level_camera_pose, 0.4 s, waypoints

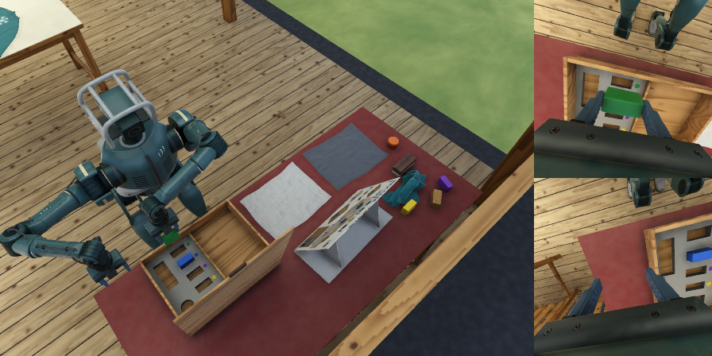R -580 1306 488, 1 100 0, 77 0 64, 76. L -420 1318 654, 1 100 0, 77 -1 64, 63. Base. Camera 1485, -3 82 57, 100 3 0
R355826372501600500577500564076 L395829414501600500577499564063 B500500500

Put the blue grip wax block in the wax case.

L396846413501600500577499564060
